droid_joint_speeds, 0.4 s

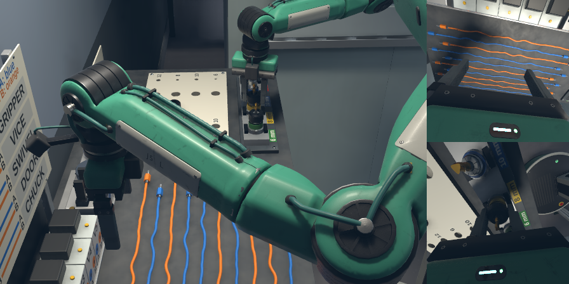R joints -7 41 -19 115 35 -91 136, 378 -332 938, 0 0 -100, -96 26 0, 37. L joints 49 41 -49 92 61 -101 37, 619 296 1117, 0 0 -100, 0 -100 0, 110. Torso joints 902. Base. Camera 456 890 1676, 2 -81 -59, -100 -1 -2

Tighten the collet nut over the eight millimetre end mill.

[0.00, 0.00, 0.00, 0.00, 0.01, 0.00, -0.01, 0.57, 0.00, 0.00, 0.00, 0.00, 0.00, 0.00, 0.00, 0.00, 0.000, 0.000, 0.000, 0.000]
